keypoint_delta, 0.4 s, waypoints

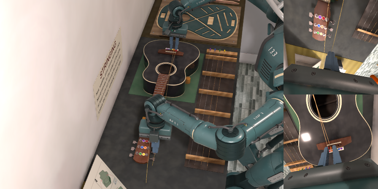R 128 1263 1674, -2 100 -1, -97 -2 24, 13. L 24 1232 1019, -1 100 -8, 98 -1 -17, 0. Base. Camera 2086, -1 69 73, 100 2 0

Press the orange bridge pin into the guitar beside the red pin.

R491500502 L500500500 B500500500
